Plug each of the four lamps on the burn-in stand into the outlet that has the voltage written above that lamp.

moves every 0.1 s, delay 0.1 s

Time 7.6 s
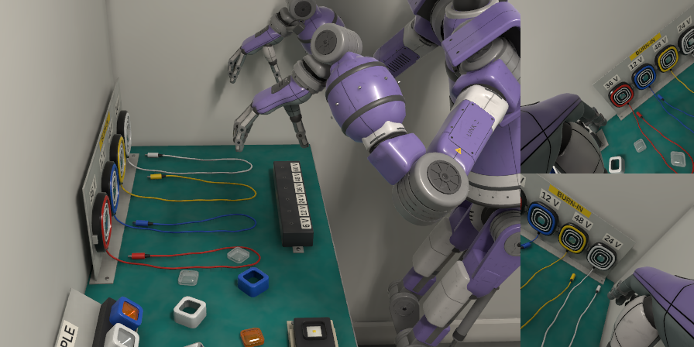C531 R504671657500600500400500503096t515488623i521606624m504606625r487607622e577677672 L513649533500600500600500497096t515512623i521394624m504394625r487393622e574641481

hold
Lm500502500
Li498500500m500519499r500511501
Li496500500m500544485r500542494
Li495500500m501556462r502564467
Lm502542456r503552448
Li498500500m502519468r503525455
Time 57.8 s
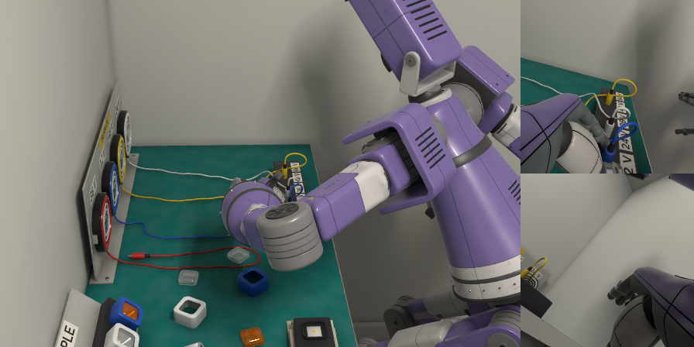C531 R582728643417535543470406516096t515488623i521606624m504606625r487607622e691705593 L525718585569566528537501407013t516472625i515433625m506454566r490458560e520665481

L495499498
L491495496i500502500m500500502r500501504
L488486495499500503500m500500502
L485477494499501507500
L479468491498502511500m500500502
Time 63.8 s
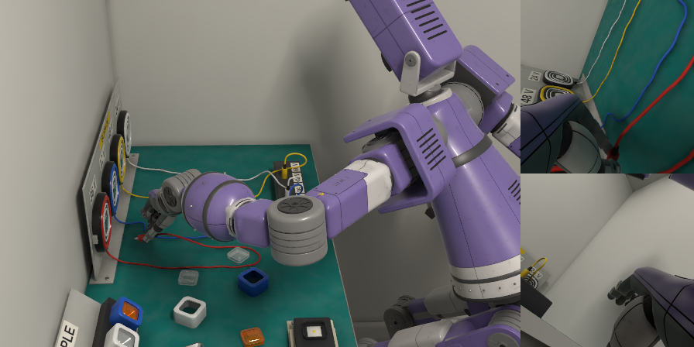C531 R582728643417535543470406516096t515488623i521606624m504606625r487607622e691705593 L448716553449586496504497400002t515466625i516442627m507456567r490459559e523660479

L504490501500501493500t501490497i501509497m500499498
Lt501491498i501508498r500499499
hold
Lt501492498m500501500r500500501
L501499500500500499500t501490497i501511496
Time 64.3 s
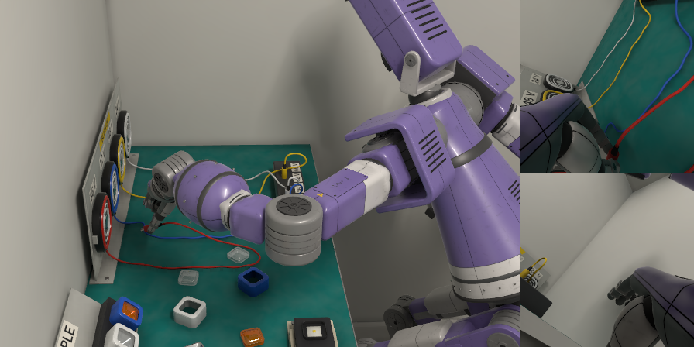C531 R582728643417535543469406516096t515488623i521606624m504606625r487607622e691705593 L451711553459591497502497400002t515466625i516441627m507455564r490457557e521661480

L509494500499500495500t502487496i502514495r501500500
L518488501499501490500m500499499r500500499
L526483502499502486500
L531480502499502483500t502485495i503515495r500499499
L534479502499502481500t502483494i503517494m500500499
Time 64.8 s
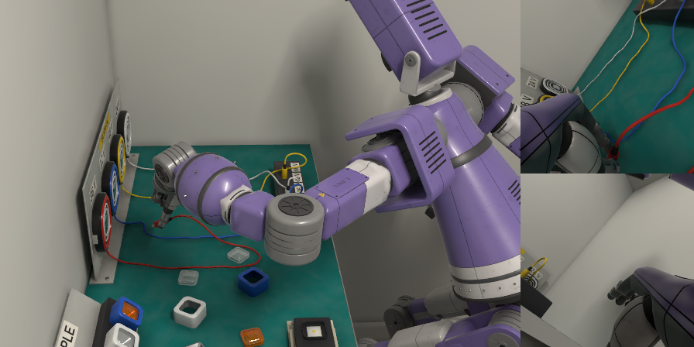C531 R582728643417535543470406516096t515488623i521606624m504606625r487607622e691705593 L458707554471596496500496400002t515466625i516442626m507455564r490458557e522660480

L534479503499502481500t502480492i503520492
L534479503499503481500t502478491i503523490r500500499
L534479502499503481500t503476490i505525489
L534479501499502481500t503474489i505528487
L534479501499502481500
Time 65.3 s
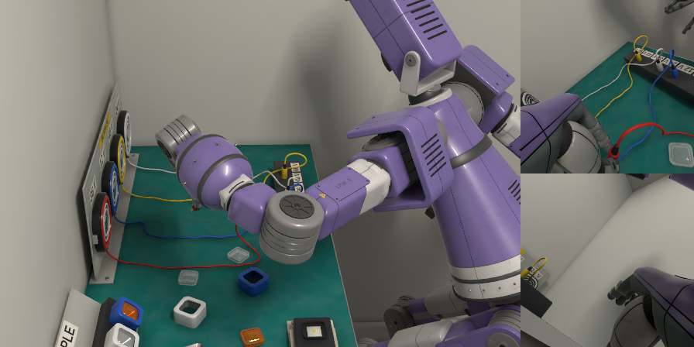C531 R582728643417535543470406516096t515488623i521606624m504606625r487607622e691705593 L478695555504600495494495400001t515464624i518442627m507455563r490457556e520660481

L537478501499502482500t505475489
L540476500499502484500
L542474499500502486500
L544473499500502486500e508497493
L543473498499501486500e507499493
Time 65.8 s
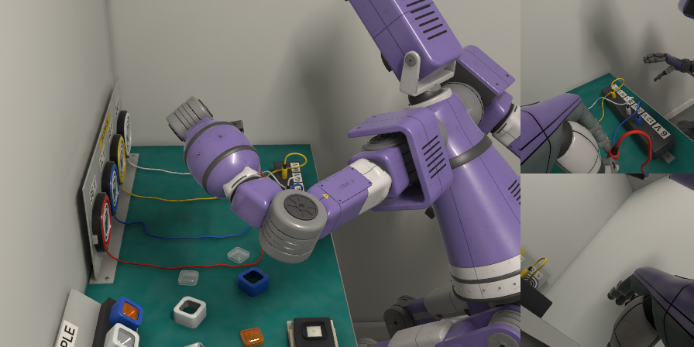C531 R582728643417535543470406516096t515488623i521606624m504606625r487607622e691705593 L500683555533594493489497401001t515464624i517442626m507455563r490457555e522659480

L544473497499501486500
L543473497499501487500
L541475498500502487500
L536478498500502489500
L528482498500501491500
